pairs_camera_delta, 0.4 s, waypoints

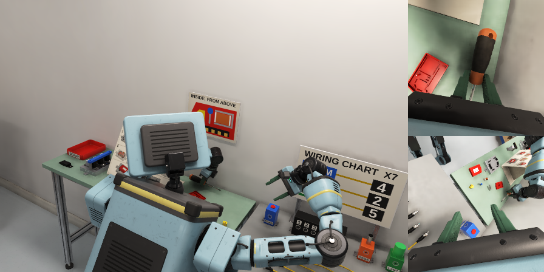R 289 229 1334, -63 51 59, -40 -86 32, 60. L -3 257 1782, -31 74 60, 51 -40 76, 27. Base. Camera 979, 6 -92 -40

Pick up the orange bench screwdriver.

R: position x=+0 y=+0 z=+0 rotation rx=+0.0 ry=+0.1 rz=+0.0 | L: position x=+6 y=-85 z=-61 rotation rx=-1.3 ry=-9.9 rz=-11.4 grip=-27 | base forward=+0 left=+0 turn_left=+0.0
